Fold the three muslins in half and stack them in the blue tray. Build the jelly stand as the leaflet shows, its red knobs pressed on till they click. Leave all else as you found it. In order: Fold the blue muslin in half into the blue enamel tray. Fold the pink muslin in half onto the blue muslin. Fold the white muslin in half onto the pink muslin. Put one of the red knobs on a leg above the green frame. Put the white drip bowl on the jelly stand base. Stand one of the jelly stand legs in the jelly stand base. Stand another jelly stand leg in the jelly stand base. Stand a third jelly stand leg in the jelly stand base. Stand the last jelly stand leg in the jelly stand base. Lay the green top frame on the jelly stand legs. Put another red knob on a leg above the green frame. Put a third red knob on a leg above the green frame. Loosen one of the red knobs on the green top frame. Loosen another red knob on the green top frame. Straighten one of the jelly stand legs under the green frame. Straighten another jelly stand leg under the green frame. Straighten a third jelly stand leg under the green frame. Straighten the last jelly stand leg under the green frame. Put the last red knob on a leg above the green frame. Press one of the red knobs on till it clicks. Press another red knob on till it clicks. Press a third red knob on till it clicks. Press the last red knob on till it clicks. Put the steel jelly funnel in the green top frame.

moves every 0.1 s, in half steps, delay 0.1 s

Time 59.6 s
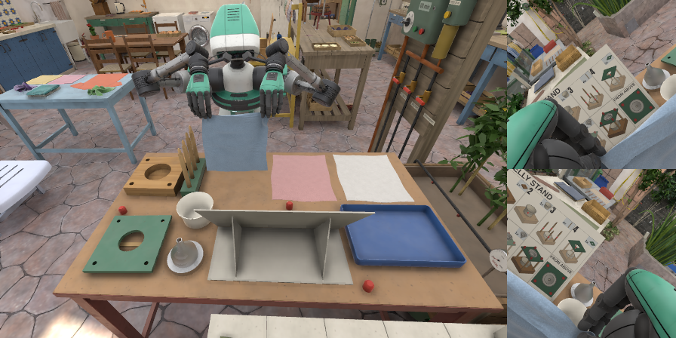C539 R459593443505598480507480402000t515535624i520548624m504552624r487546622l472549609e383588507 L508592442493598481517520597000t513454623i522448626m503450626r487453622l473451609e576604504

R500486496497500499500 L500486496
L500494500
hold
hold
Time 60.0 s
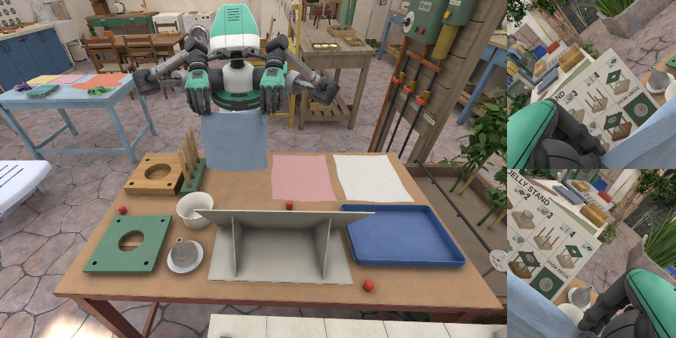C539 R459590442505598479508479403000t515535624i520548624m504552624r487546622l472549609e384587507 L508590441493598480516521597000t513454623i522448626m503450626r487453622l473451609e575602504

hold
hold
hold
hold
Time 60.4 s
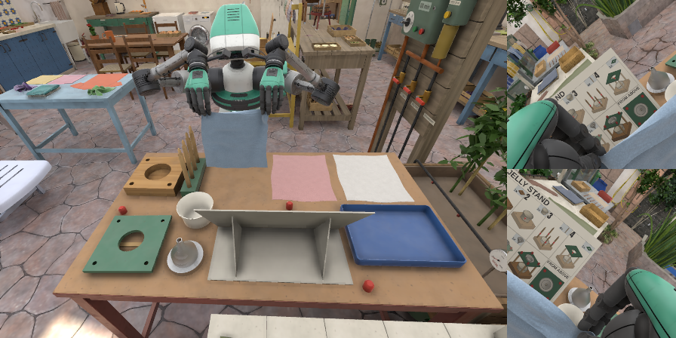C539 R459590442505598479507479403000t515535624i520548624m504552624r487546622l472549609e384587507 L508590441493598480516521597000t513454623i522448626m503450626r487453622l473451609e575602504

hold
hold
hold
hold
